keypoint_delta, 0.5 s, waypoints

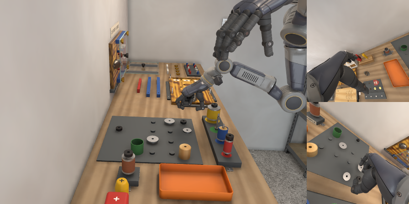R 171 472 973, 0 100 -1, -99 0 11, 29, tips 16 16 107, 16 77 108, 6 43 74, -10 40 66, -21 39 60. L 193 115 525, 0 100 0, 97 0 24, 96, tips 15 12 123, 21 -106 124, 4 -106 125, -13 -107 122, -28 -104 102. Base. Camera 574, 1 41 91, 100 -4 0

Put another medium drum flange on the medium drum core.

R498607503504500499496499501t500499500i500500500m500500500r500500499l501500500 L501500500 B500500500
